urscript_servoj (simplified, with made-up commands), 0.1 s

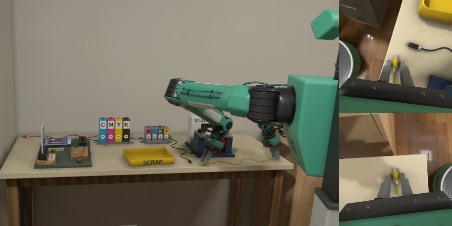R joints 85 -11 -123 44 -91 78 -54, 717 21 20, 16 -39 -91, -92 -39 0, 23. L joints 87 50 -116 94 77 -86 162, 552 404 19, -17 38 -91, 92 40 -1, 21. Torso joints 649. Base. Camera -1170 514 637, 97 4 -22, 6 -100 6
right: servoj([1.4840, -0.1996, -2.1498, 0.7686, -1.5939, 1.3655, -0.9367])
right: rq_move(202)
left: servoj([1.5190, 0.8662, -2.0216, 1.6408, 1.3504, -1.4923, 2.8199])
left: rq_move(205)
set_torso([0.649])
set_base([0.000, 0.000, 0.0000])

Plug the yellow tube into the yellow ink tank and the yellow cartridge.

right: servoj([1.4749, -0.1997, -2.1508, 0.7595, -1.5958, 1.3585, -0.9418])
left: servoj([1.5103, 0.8667, -2.0224, 1.6389, 1.3437, -1.4843, 2.8216])
